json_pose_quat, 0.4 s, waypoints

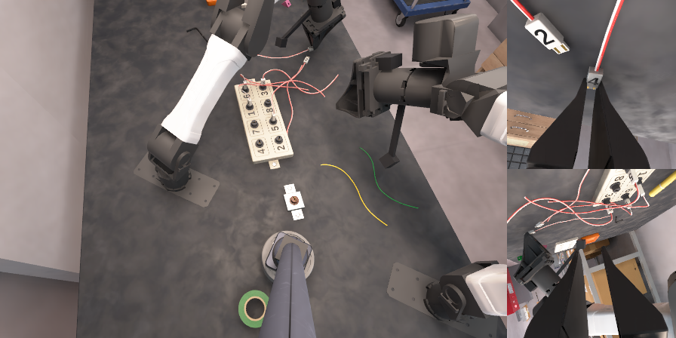R 307 15 142, 33 73 -60, -84 52 17, 20. L 598 161 14, 33 -27 -90, 63 77 0, 10. Camera -105 25 593, 40 19 -90, 43 -90 0
{"right": {"position": [0.307, 0.015, 0.142], "rotation": [0.350, -0.400, 0.799, 0.281], "gripper": 0.020}, "left": {"position": [0.598, 0.161, 0.014], "rotation": [0.205, 0.328, 0.919, -0.073], "gripper": 0.010}}

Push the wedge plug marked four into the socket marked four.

{"right": {"position": [0.355, 0.033, 0.144], "rotation": [0.384, -0.484, 0.767, 0.174]}, "left": {"position": [0.547, 0.144, 0.051], "rotation": [0.148, 0.184, 0.954, -0.185], "gripper": 0.000}}
